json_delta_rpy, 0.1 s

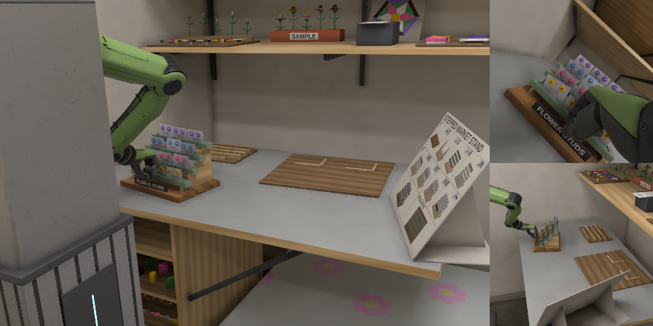R 187 -617 59, -6 -37 -93, 4 -93 37, 0, tips 20 37 125, 21 57 126, 6 34 78, -10 33 67. Base. Camera -786 540 559, 45 -84 -30, -89 -46 -3

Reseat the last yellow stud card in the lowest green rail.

{"arm": {"position": {"x": 3.6, "y": 4.8, "z": 6.9}, "rotation": {"roll": -0.5, "pitch": 0.4, "yaw": 0.0}}}
